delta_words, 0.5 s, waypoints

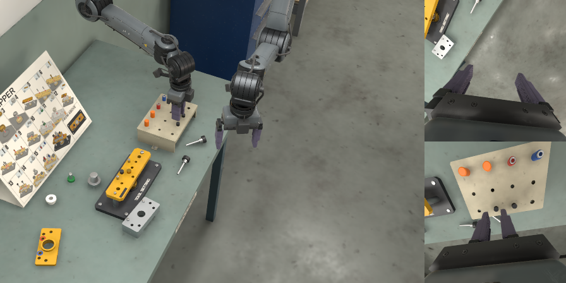R -2 1346 1432, -1 100 0, 36 0 93, 25. L 168 1168 1139, 0 100 0, 99 0 15, 94. Base. Camera 1461, 6 72 70, 100 -8 0

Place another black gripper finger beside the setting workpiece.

R right 2 down 42 tipaway 0 L right 0 B500500500
